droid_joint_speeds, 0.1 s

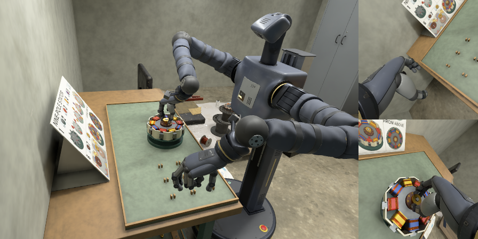R joints 114 7 -113 98 -87 100 -31, 495 -50 121, 0 0 -100, 42 -91 0, 24, tips 15 26 124, 24 64 125, 6 65 125, -10 41 57, -22 41 51. L joints 118 74 -112 92 102 -58 -7, 561 409 175, 0 0 -100, -92 39 0, 62, tips 15 -8 124, 24 -85 125, 6 -85 125, -10 -40 66, -21 -39 60. Torso joints 616. Base. Camera 795 809 628, -34 -81 -48, -93 34 9

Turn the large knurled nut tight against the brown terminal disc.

[-0.16, -0.27, -0.10, -0.94, 0.98, 0.43, 1.27, 0.91, 0.000, 0.000, 0.000, 0.000, 0.000, 0.000, 0.000, 0.000, 0.000, -0.009, 0.011, -0.011, 0.000, 0.000, 0.000, 0.00, 0.00, 0.00, 0.00, 0.00, 0.00, 0.00, 0.35, 0.000, 0.000, 0.000, 0.000, 0.000, 0.000, 0.000, 0.000, 0.000, 0.000, 0.000, 0.000, 0.000, 0.000, 0.000, -0.001, 0.000, 0.000, 0.00]
